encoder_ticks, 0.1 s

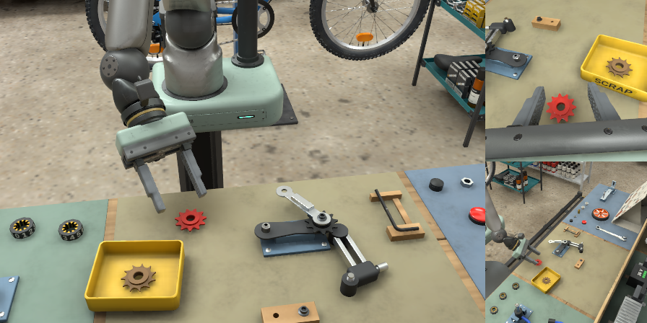R joints 12 18 -5 127 -71 -35 -137, 579 -46 937, 75 31 -58, 38 -92 0, 56. Torso joints 440. Base. Camera 1128 -21 1426, -78 10 -62, 13 99 -1
2189,2251,1986,3496,1237,1649,487,56,440,0,0,2048

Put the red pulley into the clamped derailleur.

2200,2264,1983,3510,1226,1605,454,56,440,0,0,2048
